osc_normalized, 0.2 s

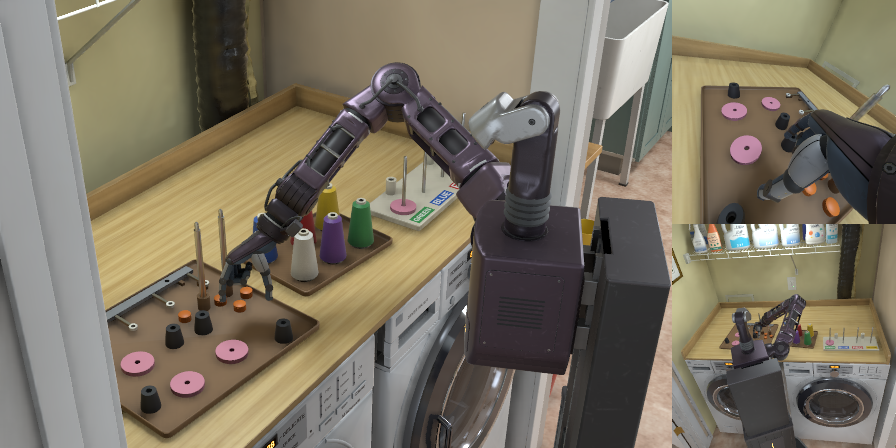R 519 -81 86, -9 36 -93, 97 25 1, 47, tips 13 -2 105, 13 80 105, 5 37 62, -8 34 55, -18 33 50. Base. Camera 107 1213 1054, 16 -84 -52, -98 -19 0

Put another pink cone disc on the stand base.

[0.064, 0.186, -0.065, 0.014, 0.003, 0.111, -0.16, 0.000, 0.000, 0.000, 0.000, 0.000, 0.000, 0.000, 0.000, 0.000, 0.000, 0.000, 0.000, 0.000, 0.000, 0.000, 0.000, 0.000, 0.000]
